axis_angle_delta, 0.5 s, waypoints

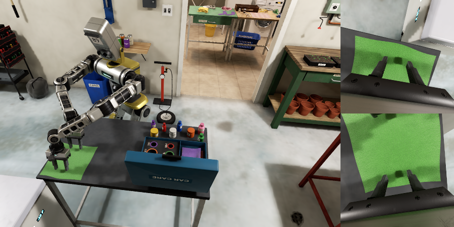R 511 108 32, 21 13 -97, 51 -86 0, 52. L 651 177 31, 21 12 -97, 51 -86 0, 52. Base. Camera 863 1047 1040, -63 -43 -65, -59 80 4

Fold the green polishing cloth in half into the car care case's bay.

right position: 0.0 0.0 -1.8; rotation: 0.77 -0.63 0.10 0.1
left position: 0.0 0.0 -1.7; rotation: 0.23 -0.26 0.94 0.2
base: 0.0 0.0 0.0
